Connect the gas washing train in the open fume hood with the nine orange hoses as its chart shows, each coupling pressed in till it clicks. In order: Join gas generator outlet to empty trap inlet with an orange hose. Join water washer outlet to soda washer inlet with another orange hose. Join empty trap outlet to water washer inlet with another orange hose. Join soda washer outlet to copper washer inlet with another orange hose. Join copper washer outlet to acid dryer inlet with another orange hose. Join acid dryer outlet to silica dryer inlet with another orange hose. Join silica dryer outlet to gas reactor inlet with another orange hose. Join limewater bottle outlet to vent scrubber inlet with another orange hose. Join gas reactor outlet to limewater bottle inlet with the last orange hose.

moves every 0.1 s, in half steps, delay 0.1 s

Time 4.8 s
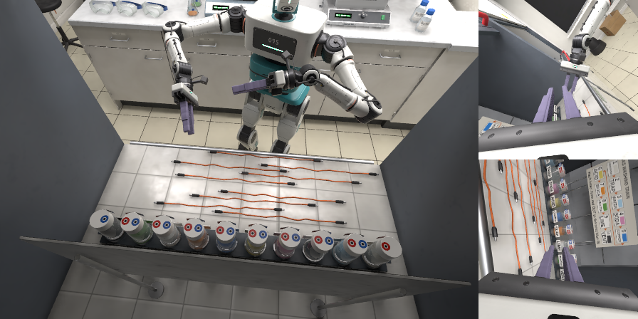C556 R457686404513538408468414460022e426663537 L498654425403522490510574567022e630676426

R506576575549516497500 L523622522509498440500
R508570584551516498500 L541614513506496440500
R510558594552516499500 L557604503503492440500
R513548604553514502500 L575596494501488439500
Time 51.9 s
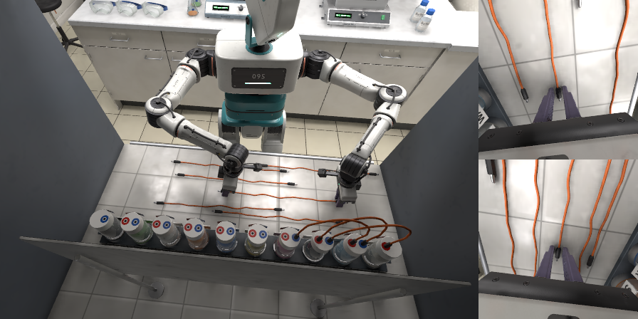C556 R491728362483598502491500400021e438652398 L603728351517599498509500600022e635650413

R500502500500500500479 L500502500501498498479
hold
L500502500500500500500
hold
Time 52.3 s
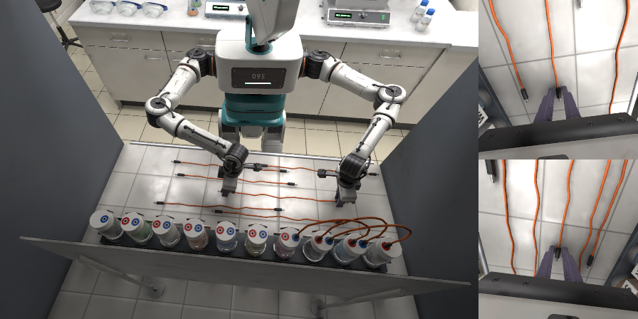C556 R491728362483598502491500400014e438653398 L603728351517598499508500600018e634650413

hold
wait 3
R501492498498502499500 L499494502499498502500
R501482498497502497500 L497482500497498503500
R503468497494506495500 L495466496495494506500
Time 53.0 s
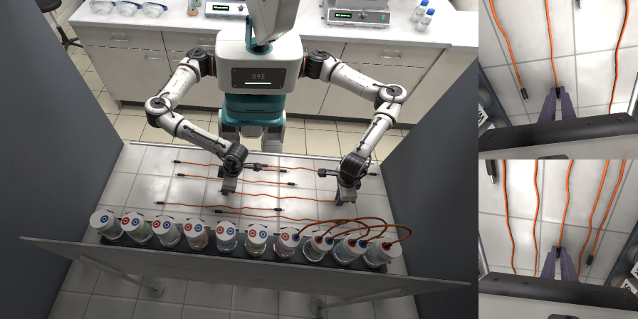C556 R491727362483599501490499401011e437652399 L603727352516599498508501600012e635650413

R504458493489510491500 L489456494491490511500
R499456486485514487500 L483456489487486515500
R497460479482516485500 L480460483485484518500e516486518
R495464475480520483500 L476464475482482522500
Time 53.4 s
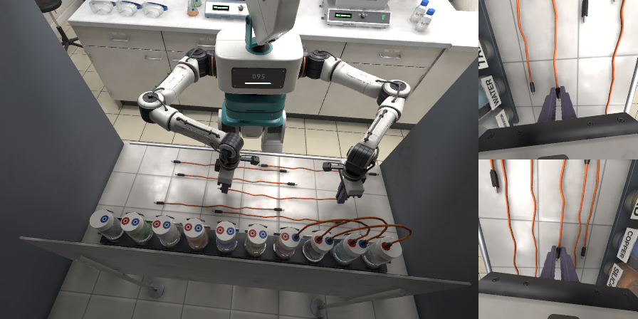C556 R491718360490599493481491402011e433649401 L600718350508599491499509600012e638648416

R492468472478522482500 L473470473481480523500
R489472470477520481500 L472472471482478524500
R489470470475520480500 L473470470482478524500
R489470470475522480500e459492528 L475470471480478525500
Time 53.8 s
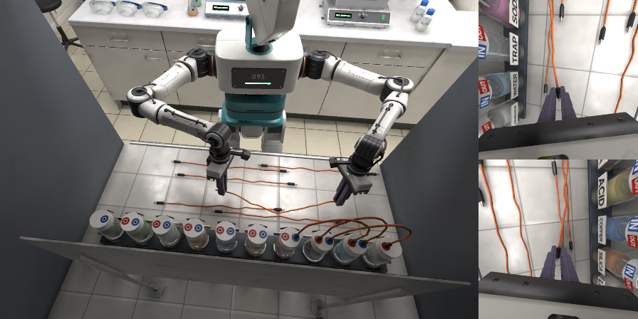C556 R489711354502597477464479409011e423648405 L594711344493597478481520596012e641647420

R489470470477522481500e463496526 L475470471478478523500
R489468470477520481500e467504524 L475470471481480523500
R489470470477520481500e466506526 L475470471481480523500
R489470470475522480500 L475470471480478525500
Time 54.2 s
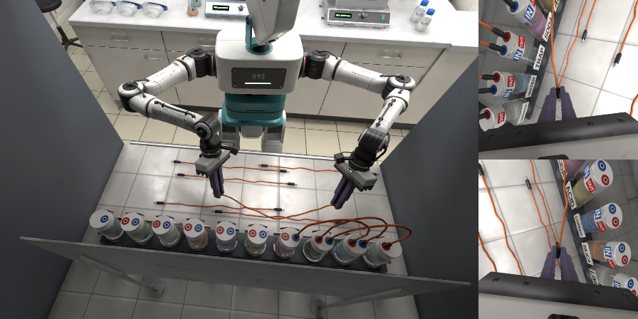C556 R486704347510590458446470421011e415647411 L589704337482590462461529587012e644648424

R490468471475522480500 L475468474480478525500
R492468472477522481500 L472468474481480523500
R495468475477520481500 L469468477481480523500
R496468476475520480500 L467470480480478525500
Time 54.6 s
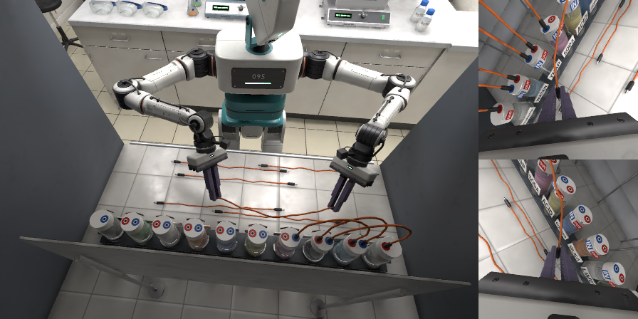C556 R484697341515579441430466437011e409649416 L583697331474579445442533575012e647650427

R498468477475522480500 L466468482480478525500
R499470479477522481500 L467468480481478523500
R499470479477522481500 L468468482481478523500
R498470477475522480500 L467470483480480525500
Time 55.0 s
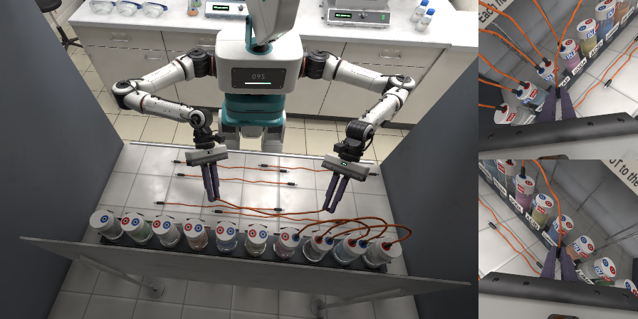C556 R484690336515565425416468456011e406652418 L576690327472565430425531559012e647651428

R499468479475520480500 L464470483480480525500
R508468475477520481500 L455468479481478523500e483512473
R517468470477522481500 L445470475481478523500e469510459
R529472462477522481500e544516459 L433470471480478525500
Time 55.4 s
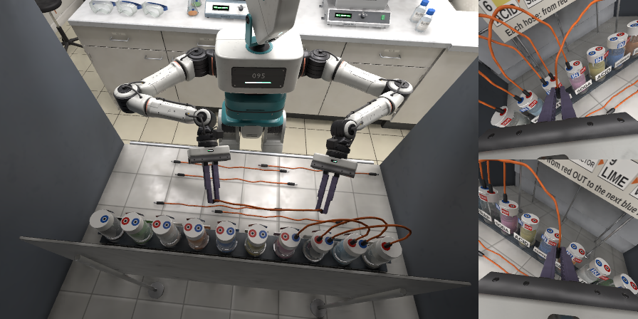C556 R485683331510548413406476476011e407655417 L567683323474549417412524542012e646654425

R539472457476522482500e556516451 L425470469478478523500
R545470455474522481500 L419468466478478523500
R544476456477520481500 L419474466481478523500
R536482457478518482500 L430482465482480522500
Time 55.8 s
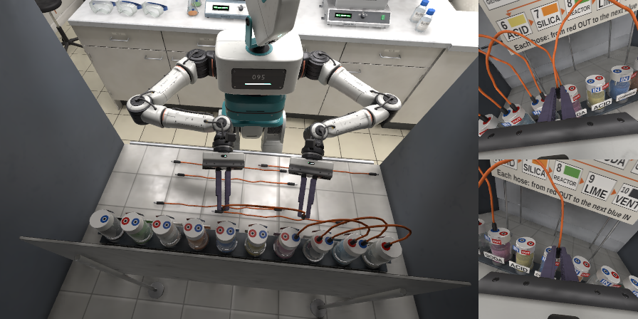C556 R494677321501531405401487495011e419659407 L550677316481531407404512524012e633659412

R526496459482516485500 L447494467485484518500
R515510463485512490500 L470508467487488513500
R506518468489508494500e526516490 L486516470490492510500e467522486
R501516477494504495500 L495518478494496508500
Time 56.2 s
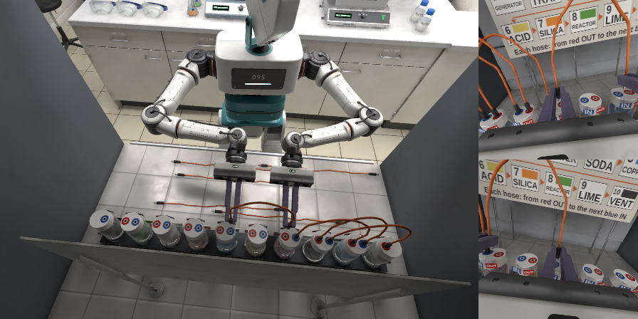C556 R498677312492520402400497507011e431664401 L540677309489520403401502511012e618666402

R499510486495502496500 L499512486497498503500
R498506493498502499500 L499506494
hold
L500500500
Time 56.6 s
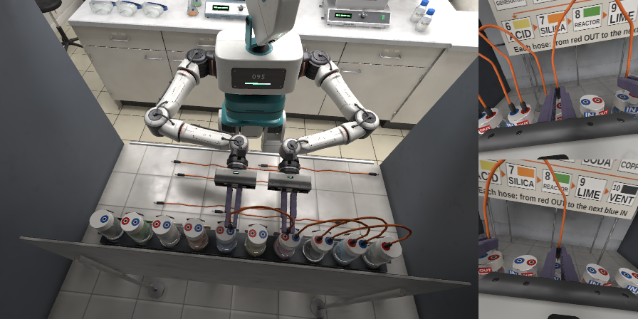C556 R498679310491517402400500509011e433666400 L540679306491518402400500510012e615669401

hold
R499502502
R499506502 L500504500
R499512502 L498510499
R498516499 L498518499
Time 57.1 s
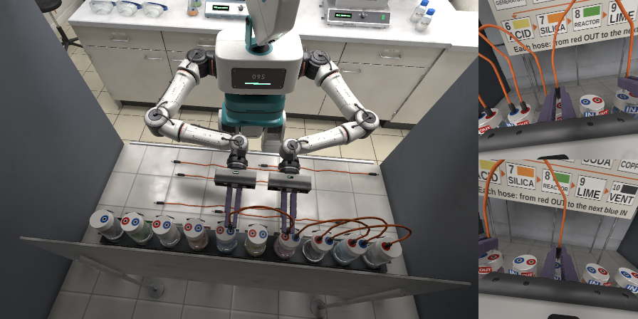C556 R498680310491517402400500509011e433667401 L540680306490518402400500510012e615669401

R498518499 L498520499
R500522500 L500522500
R500524500 L500524500
R500526500503500500500 L500526500503500500500
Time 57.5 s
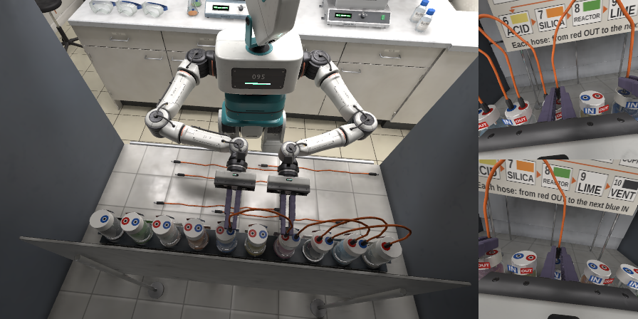C556 R498684310491517402400500509011e433669401 L540684306491518402400500510012e615671402

R500532500506500499500 L500534500
R500538500507500501500 L501540498507500501500
R500542500e500504500 L501544498508500499500e497504500
R498544499510500500500 L500544497
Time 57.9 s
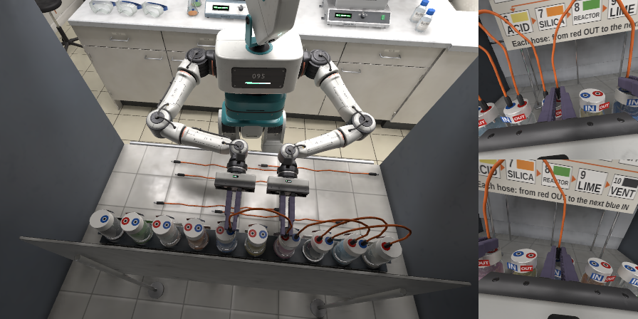C556 R498685310491515402400500510011e434671401 L540685306490516402400500510012e615673402

hold
R498530499 L500530500
R500522500 L500524500508500499500
R500512500507500501500 L500512500506500499500
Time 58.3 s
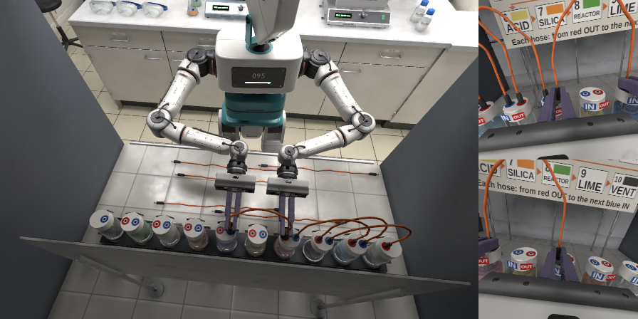C556 R498686310491515402400500509011e434670401 L540686306491516402400500509012e615673402

R500502500503500500500 L500502500
R499500502 L500498500503500500500
hold
hold
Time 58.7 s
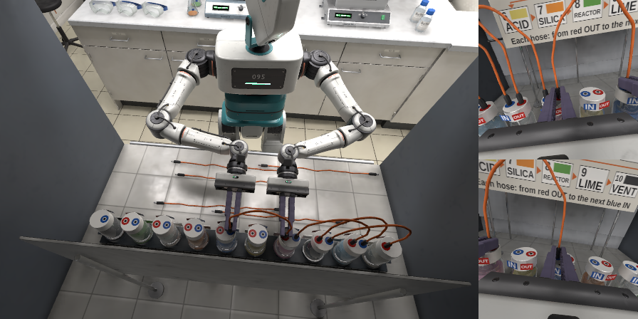C556 R498686310491517402400500509011e433670401 L540686306491517402400500509012e615673402

R499500502502500501510 L500498500500500500510
hold
hold
hold
hold
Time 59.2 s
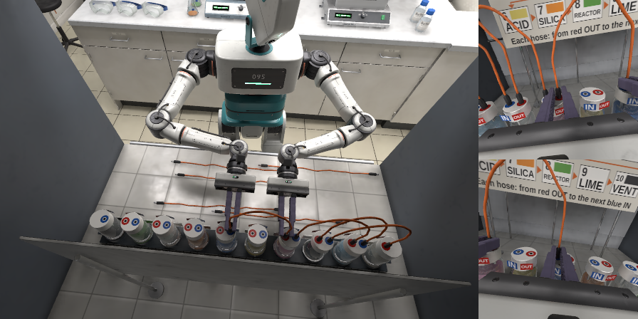C556 R498686310491517402400500509019e433670401 L540686305491517402400500509022e615673402

hold
L500502503
R502498507 L501500508
R504498517 L502500517
R504498529 L504498529501500498500
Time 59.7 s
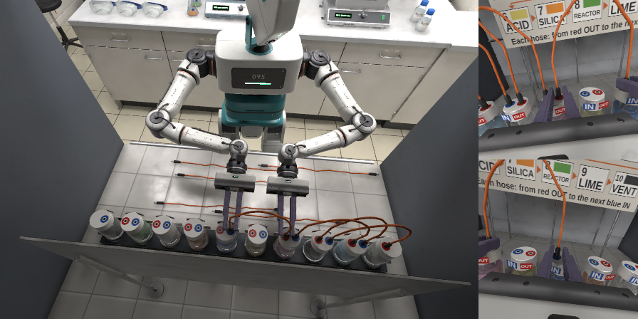C556 R498686310491517402400500509021e433670401 L540686306491517402400500509022e615673402

R502498541503498503500 L508498540503502497500
R502500541508492506500e479484506 L514500540506508492500e534480515
R503502537512488510500 L518502535511512486500
R503504528518484515500 L522504526515516482500
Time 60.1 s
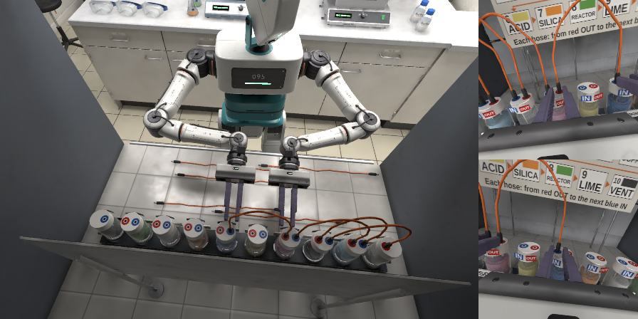C556 R498686318493520402400497506021e430669402 L541686314489520403401502512022e620671404

R502508523522480518500 L526508522518520478500
R502508520523480519500 L529510519519522477500
R503510521523480519500 L529510519519522477500
R503508521523478519500 L530510517519522477500
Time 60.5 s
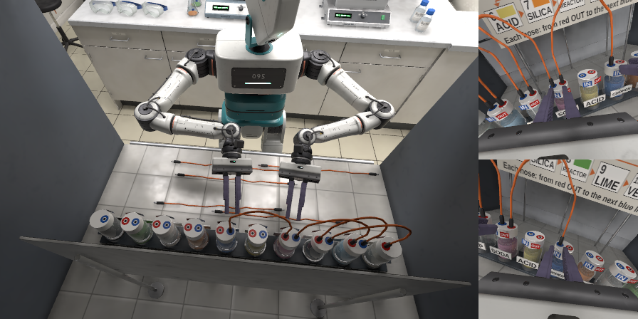C556 R499687324503534406402484492021e424663405 L547687319479534408405515527022e630663410

R499508520524478518500 L529508519519520477500
R499508520526480519500 L529508519520520475500
R501510521525480520500 L532510518520522475500
R499508523523478519500 L533510520522522477500
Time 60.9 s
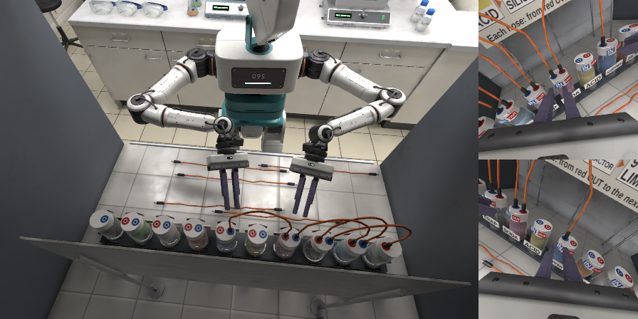C556 R499689328511551415408474472021e420656407 L553689323473551418415527545022e637654415

R499508523523478519500 L532510521521522478500
R499508523523480519500e500466503 L532510521519520477500
R499510523523480519500 L532510521520520475500
R496512520523478519500 L532512518520522475500
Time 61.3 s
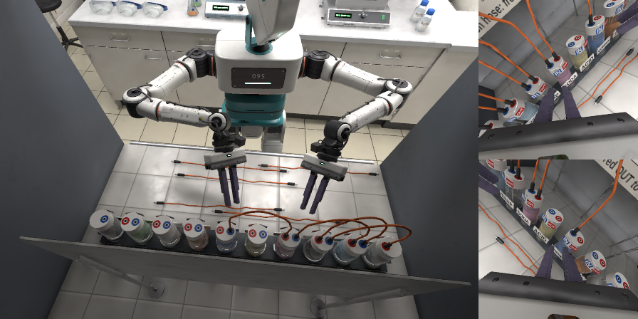C556 R499691333515567427418467453021e419650408 L560691328471567431428532562022e640648419

R494518516526478519500 L531516513520522475500e494480498
R495524512525480520500 L532524508519522477500e488486490
R496528507523480519500 L533530504519522477500e484494484
R495532506523478519500 L534532502520522475500e480494481
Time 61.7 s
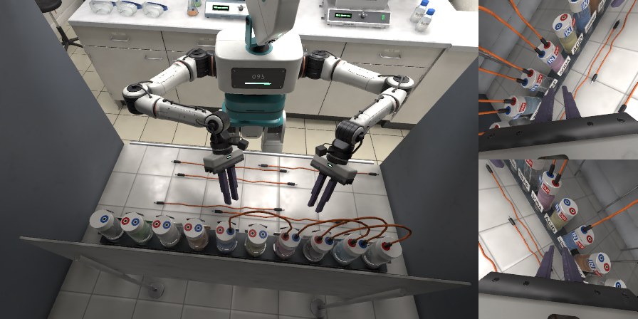C556 R498695337515581443432467435021e421646407 L567694331474581447446533577022e639644419

R492534504523478519500 L533532501520522475500
R492534504523480519500 L533532501518520476500
R493532505523480519500 L536534501518520476500
R492532504523480519500 L537532499519522477500
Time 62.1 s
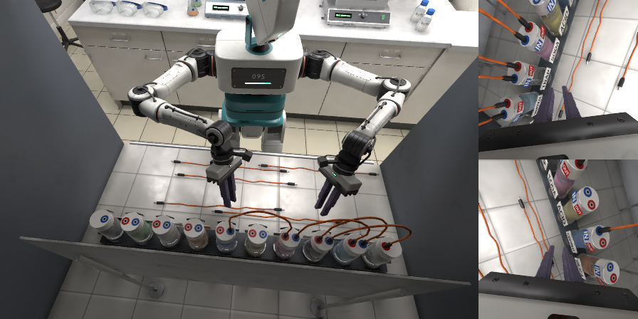C556 R497702338510591461449471419021e426646404 L575701331482591463465529589022e634644414

R492532504523480519500 L535530498519522477500
R492530504522478521500 L534530500518520476500
R490528502522478521500 L536530501518520476500
R490530502523480519500 L537530499518522476500
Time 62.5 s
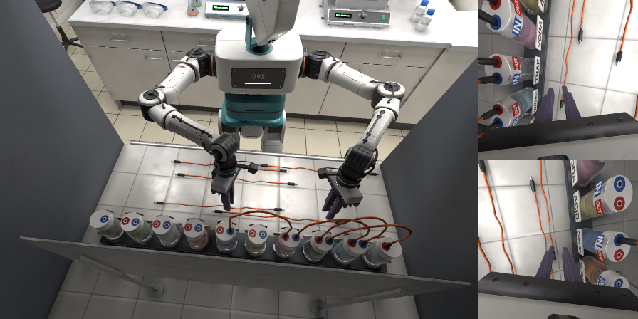C556 R495709339501598479466480408021e436647400 L582708331494598479485520597022e627644408

R492530504523480519500 L537528499519522477500
R492526504519480518500 L534526500519518477500
R492524501517482517500 L530524499515516479500
R492518501514488511500 L523516498510514485500
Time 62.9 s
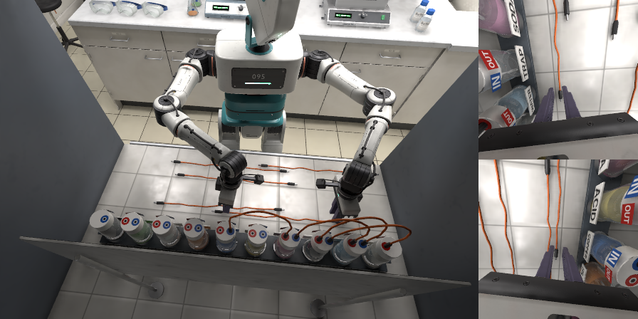C556 R493715340489599495484493402021e447649396 L590715331509599494503506600022e618646403

R496510502509492508500 L516510500506508489500
R499504502 L507506501502504494500
R500502500500498503500
L501500498500500500500
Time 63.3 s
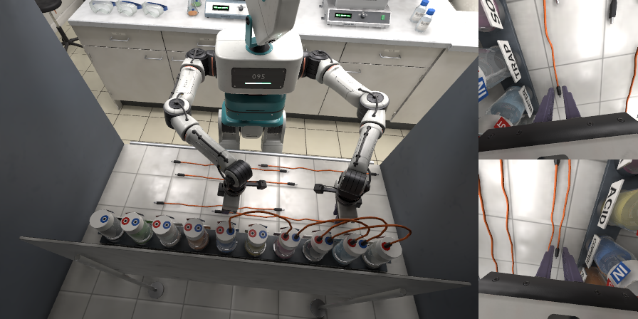C556 R492717340483599502491500400021e454650395 L594717331517599498511500599022e614647400

hold
hold
R494508501 L503508500
R486516501 L507516501
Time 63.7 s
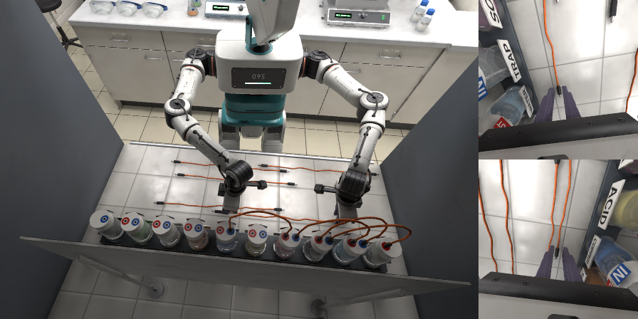C556 R492718340482598501491500400021e454650395 L594717331517599498511500599022e614647400

R479526503 L513526500500498500500e506506502
R476530504 L514532499e503508500
R480532502 L514530499500498500500
R484528500 L511528499
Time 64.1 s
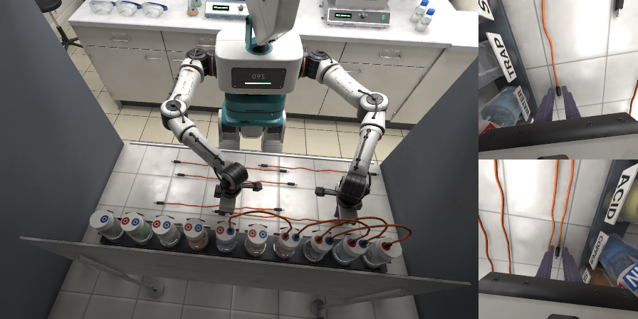C556 R488723341482598501491500400021e450653395 L596723331517598498510500599022e615649400

R492522501 L508522499
R494514501 L506516499
R497508500
hold
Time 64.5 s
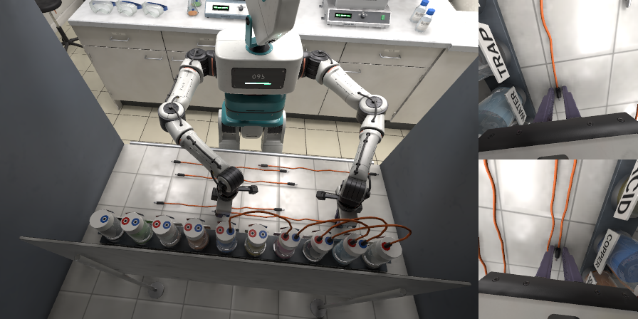C556 R486728341482598501491500400021e448655396 L598727331517599499509500600022e615651401

hold
R500500500500500500479 L500500500500500500479
hold
hold
hold
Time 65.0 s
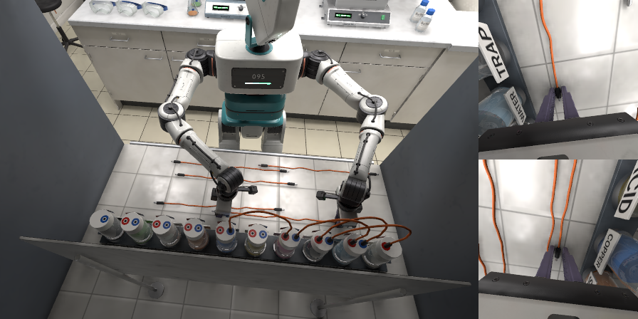C556 R486728341482598501491500400015e448655396 L598728331517599498509500600012e615651401

hold
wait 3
R502492501498502499500 L499492502499498502500
R503482503497504497500e489482504 L497482503497496503500
R503468505495506493500 L495468506495494506500
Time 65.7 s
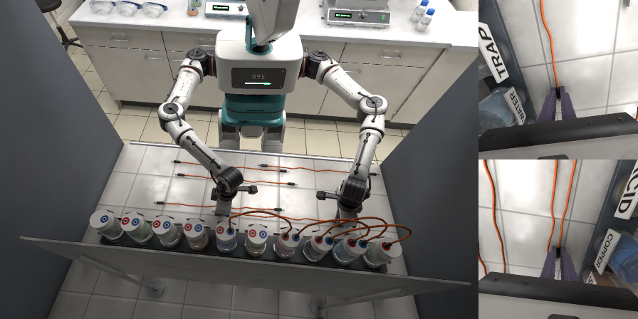C556 R486727341483598501491499400011e447655396 L598727331517599498509500600012e616651401

R502460507492508491500 L491460508494492511500
R501458506487512487500 L484458507490488515500
R496458502483516483500 L476460504486484520500
R490464500480518481500 L472464503484482523500
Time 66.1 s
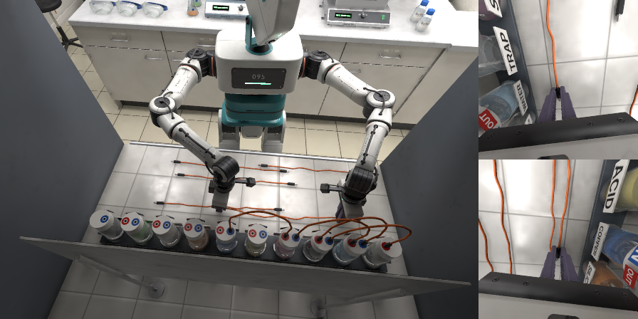C556 R486719342489599495484493402011e440650398 L596719332510599493502506600012e622647404

R487468497479518478500 L469468500484482526500e540492528
R485470496479520478500 L467470496483480527500e537492528
R485470496479520478500 L467470496483480527500
R485470496478520479500 L468470497482480524500
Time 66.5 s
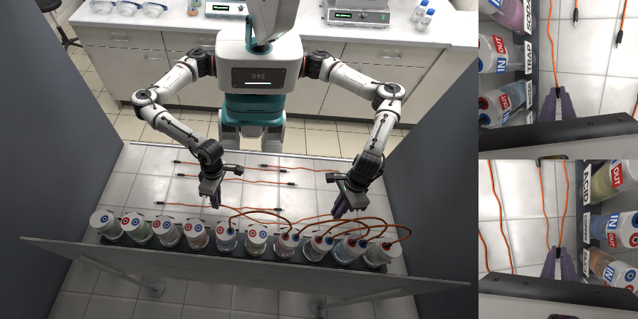C556 R484712341503598480468482407011e425649404 L589712332494598481486518597012e630645411

R485468496478520479500 L470468499482480524500
R484468497478520479500 L468468497481480526500
R484470497478520479500 L468470497483480527500
R485468496478520477500 L468470497483480527500
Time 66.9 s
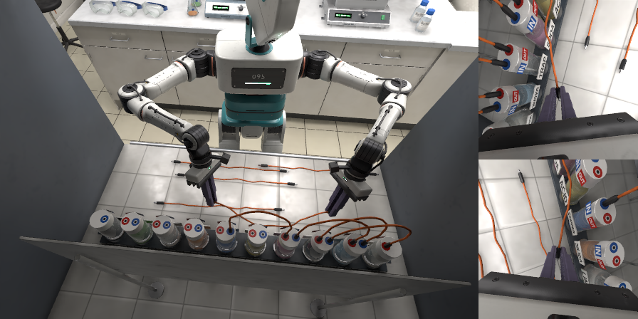C556 R480705341513592462451473417011e413650413 L583705331480592465467527590012e638646417

R485468493478520477500 L468468494481480526500
R488468490478518479500 L465468492482482524500
R490468487478520479500 L461468491482482524500
R492470485478520479500 L461470488481480526500
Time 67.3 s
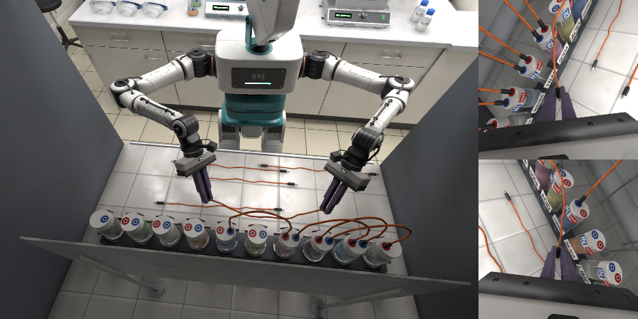C556 R477698339521581445434470431011e404652421 L575698330469581450448530580012e643648423

R492468485478520479500 L459468487481480526500
R494468485477520478500e482506524 L459468487482480524500e502502501
R494468485477520478500 L459468487482480524500e500498500
R493468484478520479500 L456468487481480526500e497506495
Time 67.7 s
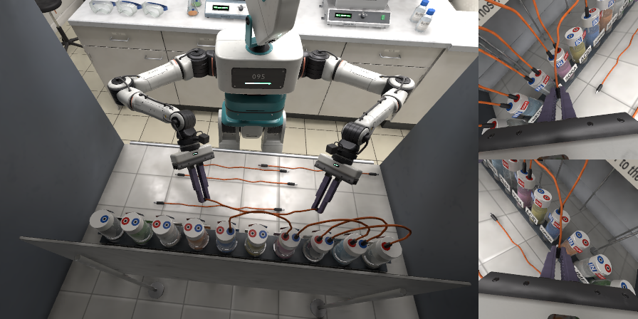C556 R476691336523566429420471447011e399654427 L567691328465567434431529567012e644649424

R497468482478520479500 L455468486481480526500
R508470475478520479500 L444468483482480524500
R517470470478520479500 L433470478482480524500
R532472464478518479500 L418472474482480524500
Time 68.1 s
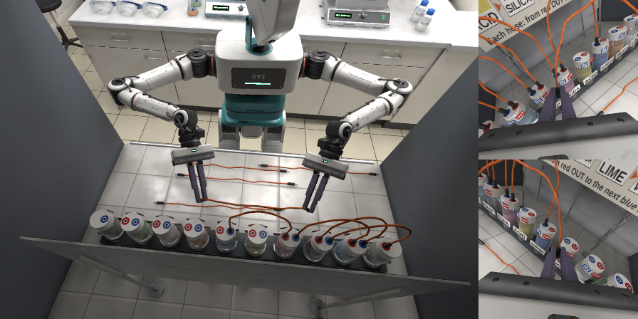C556 R475684332520550416409478465011e398657428 L556684324465550421417523552012e642651421

R542472459477518481500 L411472470482482524500
R544472456478518482500 L407472468482482524500
R544476456480518481500 L410474467482482524500e409534440
R537486458481516482500 L423484467485484521500e413530451
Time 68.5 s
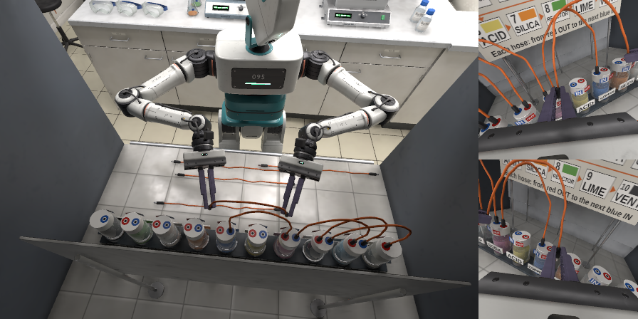C556 R484678323514533407403487481011e407662418 L537678318469534411408512537012e627659407

R528498460483514486500 L440496469486486517500e427530466
R517510464488510490500 L463510469489490514500
R507518470491508492500 L482518472492492509500
R502516476494504495500 L494516476495496506500
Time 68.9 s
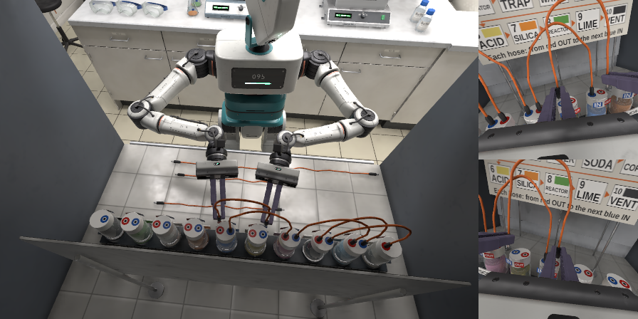C556 R490677314507521402400497493011e417669410 L524677311475521405403502526012e611666399

R501512486497502497500 L496512486497498503500
R499506494498502499500 L499506494
Re503492497
R500500500
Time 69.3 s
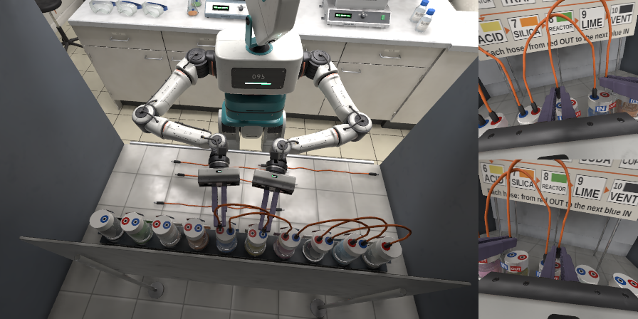C556 R490679310504517402400499495011e419672409 L523680307477518404403500523012e608669399

L500500500
hold
R500502500 L500504500
R500508500 L500508500
